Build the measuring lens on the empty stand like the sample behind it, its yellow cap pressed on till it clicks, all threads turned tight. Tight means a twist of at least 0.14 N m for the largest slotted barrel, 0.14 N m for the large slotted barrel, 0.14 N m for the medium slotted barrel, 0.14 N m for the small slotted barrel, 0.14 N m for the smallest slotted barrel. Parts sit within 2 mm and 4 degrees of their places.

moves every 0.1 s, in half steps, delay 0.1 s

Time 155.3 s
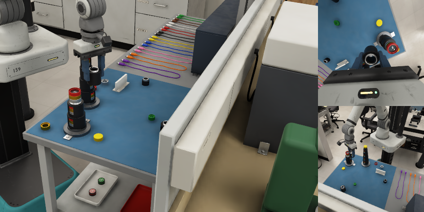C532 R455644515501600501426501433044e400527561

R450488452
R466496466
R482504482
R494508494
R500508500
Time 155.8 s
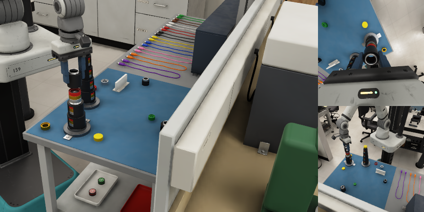C532 R444641504500600500426500433044e394526558

hold
hold
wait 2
R500502500
R500506500
R500510500
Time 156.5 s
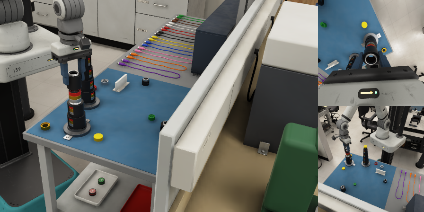C532 R444643504500600500426500433044e395526557

R500512502
R500512502
R500510500
R500510500
R498510500
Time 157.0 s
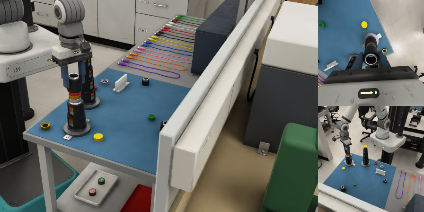C532 R444646504500600500426500433044e396527556

R498510500
R500510500
R500510500
R500510502
R500510500
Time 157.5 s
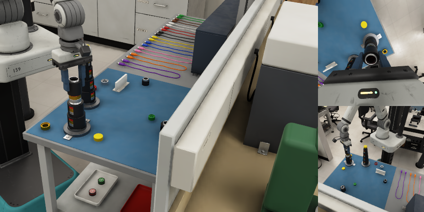C532 R444648504500600500426500433044e397528555

R500512500
R500512500
R498510502
R500508500
R500510500
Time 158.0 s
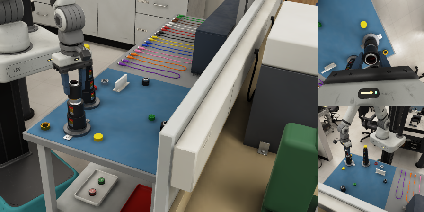C532 R444651504500600500426500433044e398529554

R500510500
R500510500
R500510500
R500512500
R500512500
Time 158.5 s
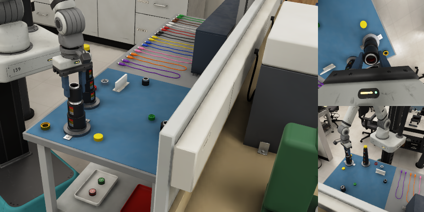C532 R444654504500600500426500433044e399530553

hold
hold
R500502502500544500500
R500502502502590500500
R500502502502616500500
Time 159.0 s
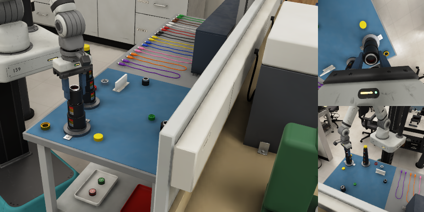C532 R444655504500600500420500440044e400530552

R500502502500620498500
R500502502500620498500
R500502500500620498500
R502502500500620498500
R502502500500620498500
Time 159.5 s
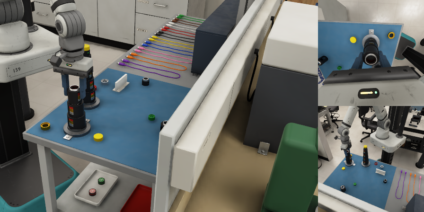C532 R444655504500600500407500536044e400530552

R502502500500618498500
R502502500500618498500
R502502500498620498500
R502502500498620498500
R500502498498620498500
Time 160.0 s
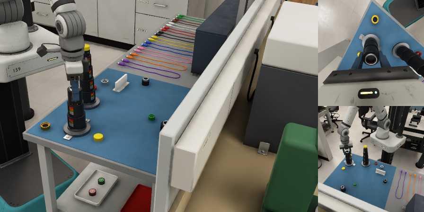C532 R444655504499600500482499598044e400531552

R500502498498614498500
R500502498498580498500
R500502500498542500510
R500502500498516500509
hold
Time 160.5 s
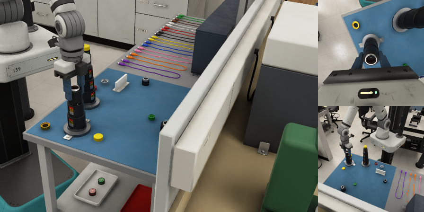C532 R444655504500600501555500583044e400531551

R500500498
hold
hold
hold
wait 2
R500500500500454500500
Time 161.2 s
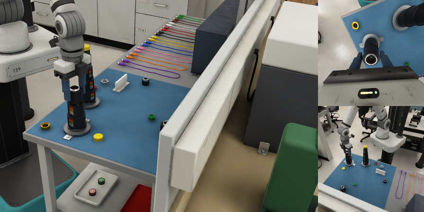C532 R444656504500600500557500582053e400531552

R500500500500406500500
R500500500500380500500
R500500502500380502500
R500500502500380502500
R500500500500380502500
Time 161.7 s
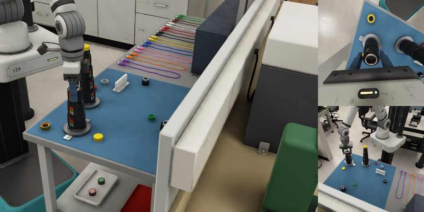C532 R444656504500600500479500598053e400531552

R500500500500380500500
R500498500500380500500
R500498500500378500500
R500498500500378502500
R500500500500380502500
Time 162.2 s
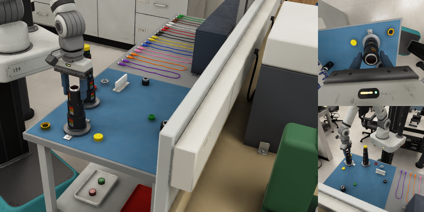C532 R444656504500600500405501531053e400531552

R500500500500380502500
R500500500500380500500
R498500500500380500500
R498500500500380502500
R500500500500378502500
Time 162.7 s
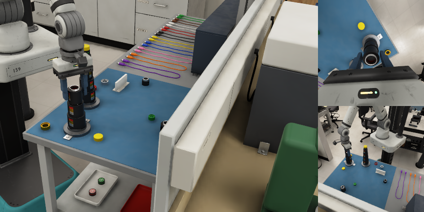C532 R444656504501600500425500434053e400531552

R502500500500378502500
R500500500500380500500
R500500502500380500500
R498498500500380500500
R500498500500380502500
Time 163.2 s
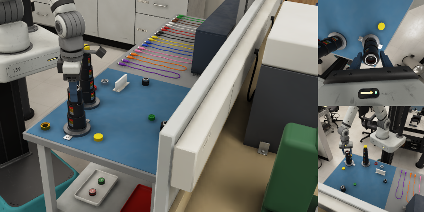C532 R444656504500600500509500400053e400531552

R500500500500380502500
R500500500500378500500
R500500500500378500500
R500500500500380500500
R500500502500380500500
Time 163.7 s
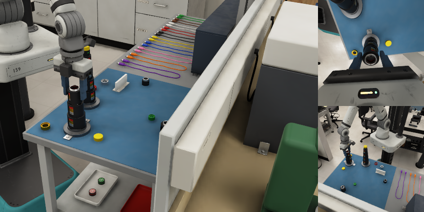C532 R444656504500600500595500468053e400531551

R500500500500380500500
R498498500500386500500
R500500500500426500500
R500500500500468500500
hold
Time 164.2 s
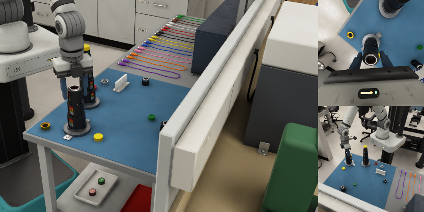C532 R444656504500600500587500550053e400531551

R500498500500500500480
hold
hold
R500500500
hold
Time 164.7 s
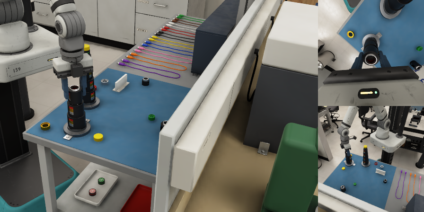C532 R444656504500600500586500551044e400531551

hold
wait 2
R500500500498546500500
R500500500498592500500
R500500500500618500500
R500500500500620500500
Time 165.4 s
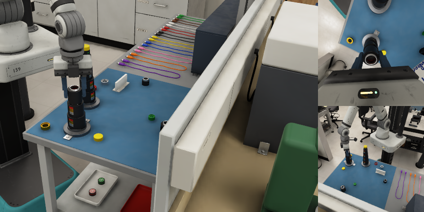C532 R444656504500600500599500513044e400531552

R500500500500620500500
R500500500500620500500
R500500500500620498500
R502500500500620498500
R502500500500620498500
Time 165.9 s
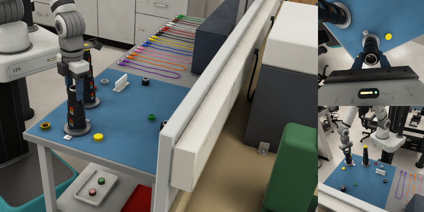C532 R444656504500600500562500421044e400531552

R502500500500620500500
R502500500500620500500
R502500500500620500500
R502500500498620498500
R502500500498620498500
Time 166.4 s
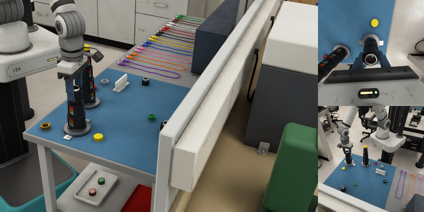C532 R444656504500600500464500407044e400531551

R500500500500620498500
R500500500500620500500
R500500500500620500500
R500500500500620500500
R500500500500620498500
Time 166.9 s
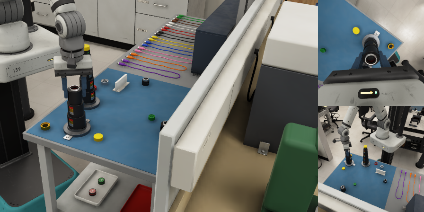C532 R444656504500600500401500484044e400531552

R500500500500620498500
R500500500500620498500
R502500500500620498500
R500500500500620498500
R500500500500620498500
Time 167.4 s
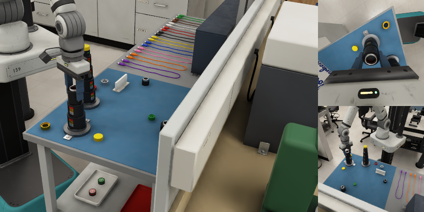C532 R444656504500600500436499577044e400531551

R500500500498620498500
R500500500498620500500
R500500500498620500500
R500500500500614500500
R500500500500580500500
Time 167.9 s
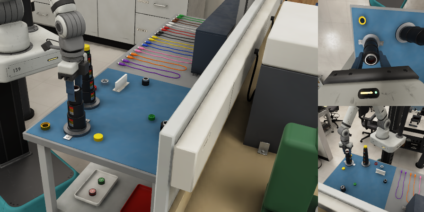C532 R444656504500600500524500597044e400531551

R500500500498542500510
R500500500498514500509
hold
R500500500500500500500
hold
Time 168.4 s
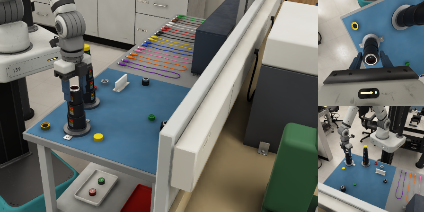C532 R444656504500600500558500581053e400531552

hold
R500500500500456500500
R500500500500414500500
R500500500500390500500
R500500500500388500500
R500498500500386502500
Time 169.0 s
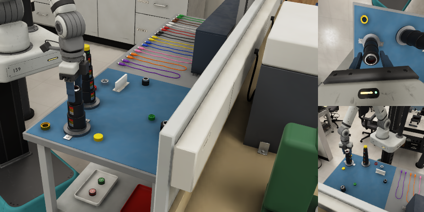C532 R444656504500600500506500600053e400531551

R498498500500386502500
R500500500500388500500
R500500500500388500500
R500500500500388500500
R500500500500386502500
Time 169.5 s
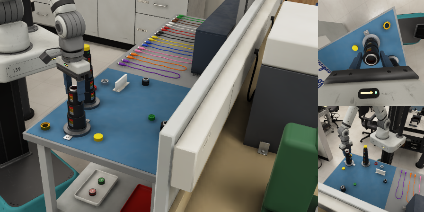C532 R444656504500600500420500560053e400531551

R498500500500386502500
R500500500500386500500
R500498500500388500500
R500498500500388500500
R500500500500388502500
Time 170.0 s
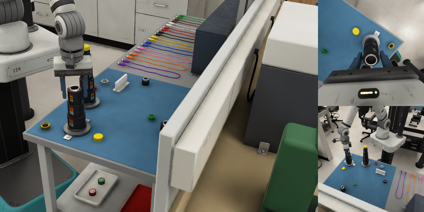C532 R444656504500600500405500468053e400531551

R500500500500388502500
R500500500500388502500
R500500500500386500500
R500500500500386500500
R498500500500388500500
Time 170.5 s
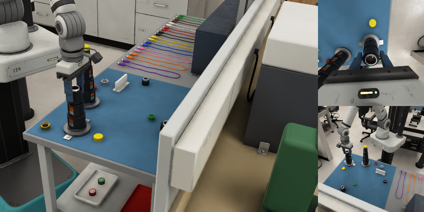C532 R444656504500600500474500403053e400531551

R500498500500388502500
R500498500500388502500
R500500500500386500500
R498500500500386500500
R498500500500388500500
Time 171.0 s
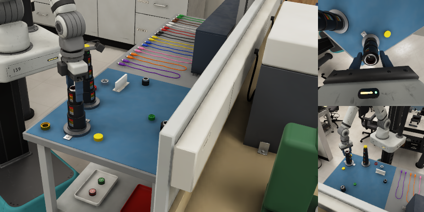C532 R444656504500600500566500425053e400531551

R500500500500388500500
R502500500500388500500
R500500500500386500500
R500498500500386502500
R500500500500394500500
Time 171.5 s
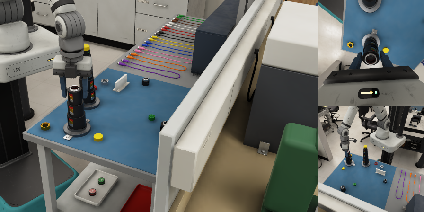C532 R444656504500600500599500512053e400531551

R500500500500432500500
R498500502500472500500
hold
R500500500500500500480
hold
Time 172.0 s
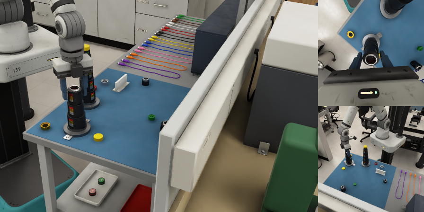C532 R444656504500600500586500550053e400531551

hold
hold
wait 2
R500500500500546500500
R500500500500592500500
R500500500500618498500
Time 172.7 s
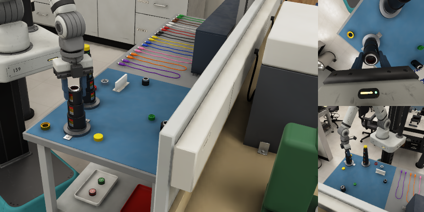C532 R444656504500600500591500542044e400531551

R500500500500618498500
R500500500500620498500
R500500500500620500500
R500500500498620498500
R502500500498620498500
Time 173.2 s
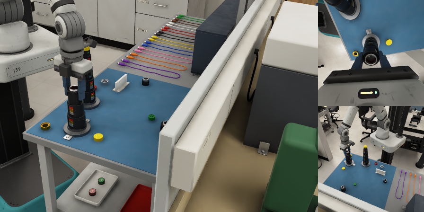C532 R444656504500600501583501444044e400531551

R502500500500620498500
R502498500500620498500
R502498498498620498500
R500498498498620500500
R500500498498620500500
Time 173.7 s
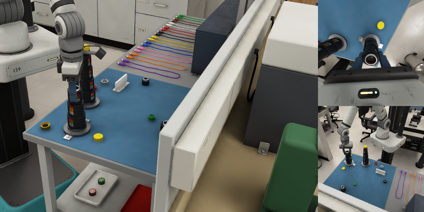C532 R444656504500600501504501400044e400531551

R500500498498620500500
R500498498498620500500
R500498498498620500500
R500498498498620500500
R500498498498618500500
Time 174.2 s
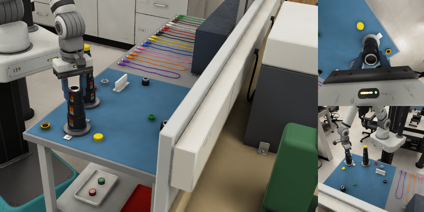C532 R444656504500600500411500455044e400531551

R500500498500618500500
R500500498500620500500
R500498498500620500500
R500498498500620500500
R500498498500620498500
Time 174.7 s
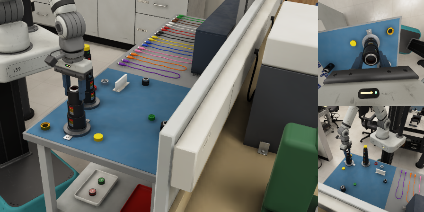C532 R444656504500600500415500553044e400531551

R500500498498620498500
R500500498498620500500
R500500498500620500500
R500498498498620498500
R500498500498612498500
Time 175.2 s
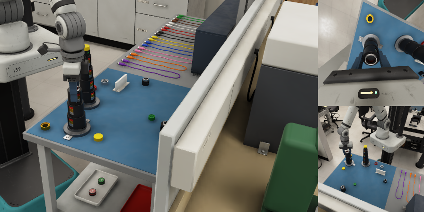C532 R444656504500600501503499600044e401531551

R500498500498580500500
R500498500500542500510
R500498500500514500509
hold
hold
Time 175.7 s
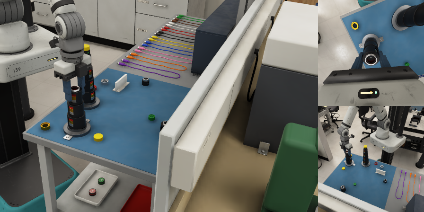C532 R444656504500600500558499582044e400531551

R498500500
hold
hold
R500500500
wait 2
R500500500500454500500
R500500500500408500500
R500500500500382500500
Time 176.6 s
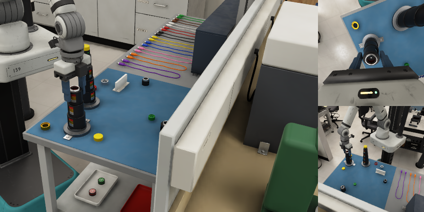C532 R444656504500600500550500587053e400531551

R500500500500380500500
R500498500500380500500
R500498500500380502500
R500500500500380502500
R500500502500378500500
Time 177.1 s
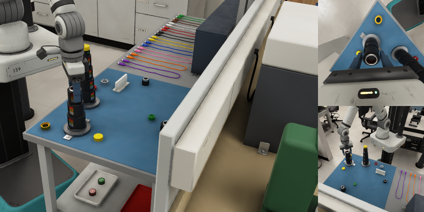C532 R444656504500600500451500587053e400531551

R500500502500378500500
R500498500500380500500
R500500500500380500500
R500500500500380500500
R500500500500380500500
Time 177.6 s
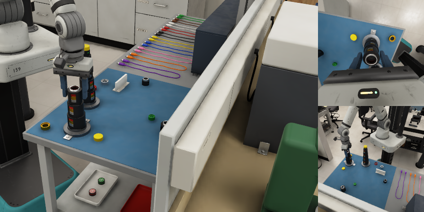C532 R444656504500600500400500501053e400531551

R500498500500380502500
R500500500500380502500
R500500500500378500500
R500500500500378500500
R500500500500380500500
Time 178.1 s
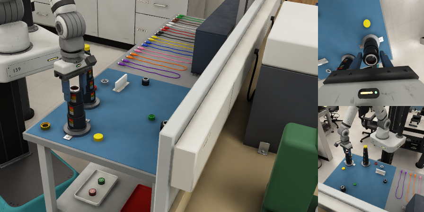C532 R444656504500600500449500414053e400531551

R500500500500380502500
R500500500500380500500
R500498500500380500500
R498498500500380500500
R500500500498378500500
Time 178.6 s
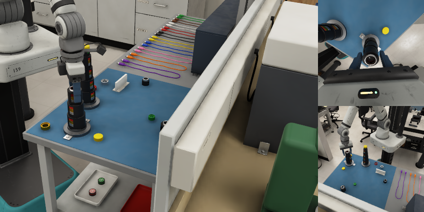C532 R444656504500600500548500412053e400531551

R500500500500380500500
R500500502500380500500
R500500500500380502500
R500500500500378500500
R500498500500386500500
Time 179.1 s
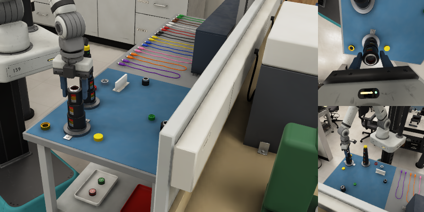C532 R444656504500600500600500497053e400531551

R498500500500426500500
hold
R500500500500494500500
R500498500500500500480
hold
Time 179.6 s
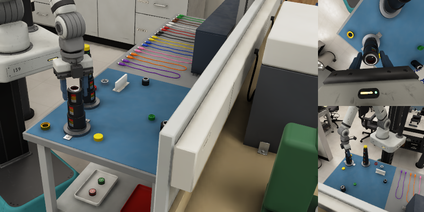C532 R444656504500600500587500549053e400531551

hold
hold
hold
R500500500
hold
hold
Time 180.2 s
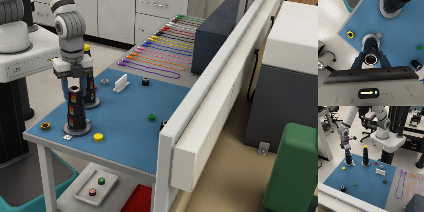C532 R444656504500600500587500549045e400531551

hold
hold
R500500500500542500500
R500500500500584500500
R500500500500608500500
R500500500500608500500
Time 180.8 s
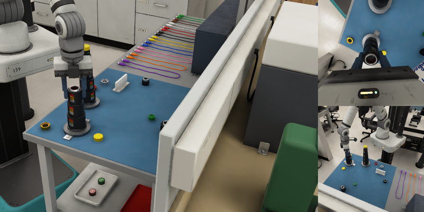C532 R444656504500600500599500515044e400531551

R500500500500608500500
R500500500498608498500
R500500500498610498500
R502500500500610500500
R502500500500610498500
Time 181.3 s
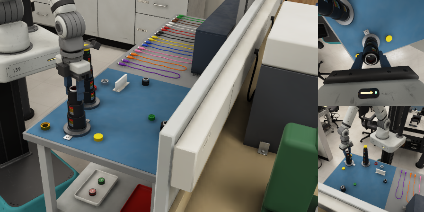C532 R444656504500600500570500429044e400531551

R502500500498610498500
R502500500498610498500
R502500500500608500500
R502500500498608498500
R502500500498610498500
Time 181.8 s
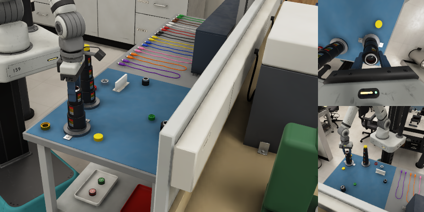C532 R444656504500600501484501401044e400531551

R502500500498610500500
R502500500500610500500
R500500500500608500500
R502500500500608500500
R502500500500610500500
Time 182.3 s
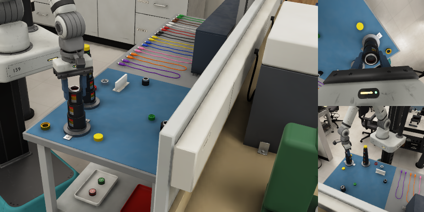C532 R444656504500600500410500456044e400531551

R500500500500608500500
R500500500500596500500
R500500500500582500500
R500500500500564500500
R500500500500548500500
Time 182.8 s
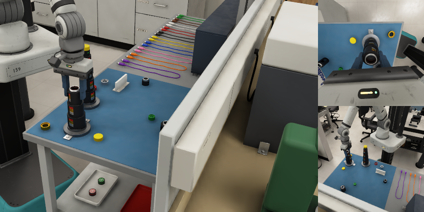C532 R444656504500600500406500535044e400531551

R500500500500532500500
R500500500500522500500
R500500500500512500500
hold
hold
